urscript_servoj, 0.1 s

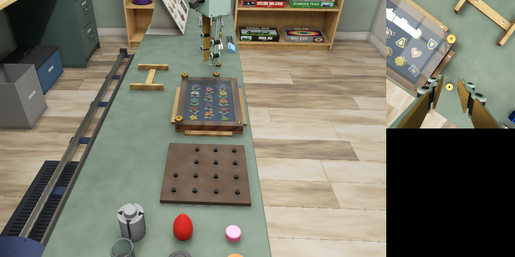R joints 7 51 74 0 55 13, 964 -120 87, 0 0 -100, 34 94 0, 37. Torso joints 16. Base. Camera 124 -867 589, 57 57 -60, 70 -71 0
servoj([0.1278, 0.8887, 1.2970, -0.0013, 0.9593, 0.2215])
rq_move(201)
set_torso([0.016])
set_base([0.000, 0.000, 0.0000])

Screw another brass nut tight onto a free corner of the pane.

servoj([0.1289, 0.9093, 1.2588, -0.0031, 0.9721, -0.0754])
set_base([0.000, 0.000, -0.0001])
